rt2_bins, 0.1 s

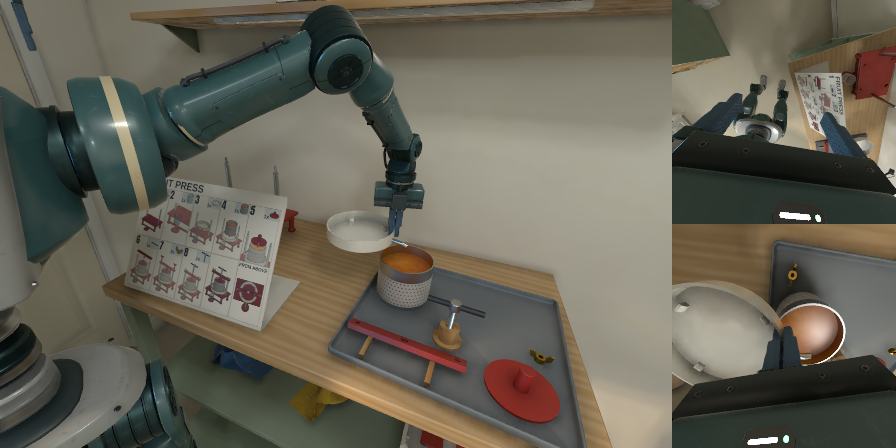R -23 -717 165, 0 0 -100, -68 -73 0, 2. L 411 -67 553, 0 0 -100, 0 -100 0, 110. Base. Camera -473 -198 522, 71 -53 -45, -59 -81 2

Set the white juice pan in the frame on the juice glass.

0 142 136 138 128 128 112 255 128 128 128 128 128 128 0 128 128 128
